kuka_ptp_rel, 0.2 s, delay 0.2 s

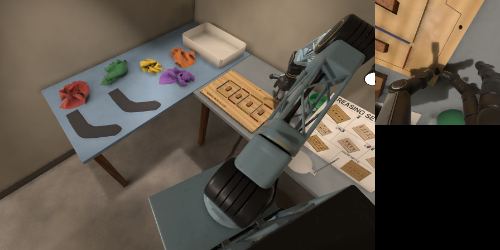R joints 69 61 17 77 -22 44 5, 482 -688 54, 2 -2 -100, 64 -77 2, 15, tips 0 -21 174, 30 96 175, 0 17 177, -30 96 175. Torso joints 583. Base. Head -25 56. Camera 4 173 922, 50 -23 -83, -42 -91 0

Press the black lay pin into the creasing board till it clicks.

PTP_REL {A1 -0.47, A2 0.93, A3 -0.17, A4 -1.91, A5 0.06, A6 1.17, A7 -0.18}
GRIP(21.4)
SET_index({index_x 0.0, index_y 9.7, index_z -5.9})
SET_ring({ring_x 0.0, ring_y 4.8, ring_z -3.5})
